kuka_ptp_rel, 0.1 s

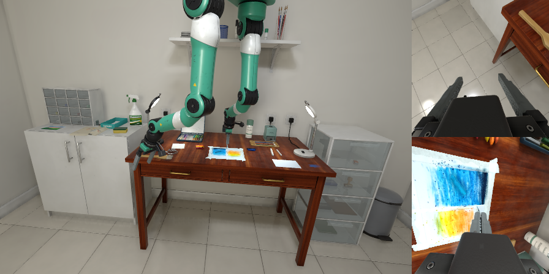R joints 42 -15 82 -12 -45 -63, 160 -393 68, 18 -36 -92, 41 -82 40, 1. L joints 0 -6 75 0 -41 0, 330 200 83, 48 0 -88, 0 -100 0, 80. Torso joints 468. Base. Camera -379 781 517, 49 -81 -31, -85 -53 4

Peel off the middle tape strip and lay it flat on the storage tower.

R: PTP_REL {A1 -1.29, A2 -1.64, A3 2.18, A4 -1.17, A5 -0.03, A6 1.91}
R: GRIP(0.0)
L: PTP_REL {A1 -0.07, A2 0.04, A3 -0.04, A4 -0.03, A5 0.01, A6 0.09}
